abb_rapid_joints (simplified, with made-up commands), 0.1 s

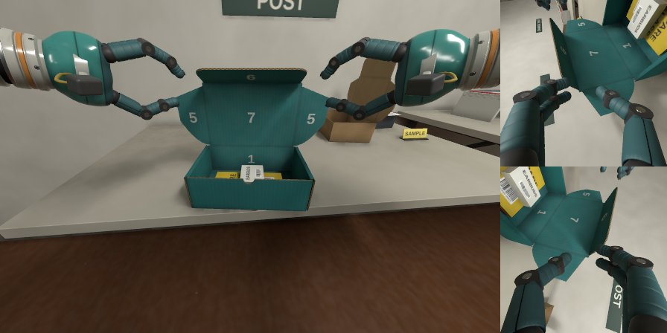R joints 32 62 -24 116 77 -23 -23, 529 -151 1033, 65 73 -22, -4 32 95, 36, tips 0 -27 146, 12 26 146, -12 26 146. L joints 28 48 -12 115 76 -38 -32, 535 142 1033, 64 -74 -21, 5 31 -95, 37, tips 0 27 145, 12 -27 146, -12 -26 147. Torso joints 480. Base. Head 0 30. Camera 198 0 1059, 87 0 -50, 0 -100 0
T_ROB_R: MoveAbsJ [31.7,62.3,-24.1,116.3,76.6,-23.3,-23.1], v10, fine, tool0;
T_ROB_R: g_MoveTo 35.6;
T_ROB_R: Set_thumb [0.0,-26.7,145.6];
T_ROB_R: Set_index [11.5,25.8,146.1];
T_ROB_R: Set_middle [-11.5,26.0,146.3];
T_ROB_L: MoveAbsJ [28.3,48.1,-12.3,114.5,75.7,-37.5,-31.9], v10, fine, tool0;
T_ROB_L: g_MoveTo 37.0;
T_ROB_L: Set_thumb [0.0,27.5,145.5];
T_ROB_L: Set_index [11.5,-27.0,146.1];
T_ROB_L: Set_middle [-11.5,-26.3,146.6];
Set_torso [480.0];
Set_base [0.0,0.0,0.0];
Set_head [-0.1,30.1];

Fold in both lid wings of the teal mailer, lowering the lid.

T_ROB_R: MoveAbsJ [37.2,64.2,-22.0,116.6,73.0,-37.9,-1.4], v300, fine, tool0;
T_ROB_R: g_MoveTo 35.3;
T_ROB_R: Set_thumb [0.0,-27.1,145.5];
T_ROB_R: Set_index [11.5,25.2,146.1];
T_ROB_R: Set_middle [-11.5,26.1,146.3];
T_ROB_L: MoveAbsJ [34.6,51.6,-11.8,114.9,70.9,-50.2,-8.7], v300, fine, tool0;
T_ROB_L: g_MoveTo 36.3;
T_ROB_L: Set_thumb [0.0,28.1,145.5];
T_ROB_L: Set_index [11.5,-26.5,146.1];
T_ROB_L: Set_middle [-11.5,-26.2,146.8];
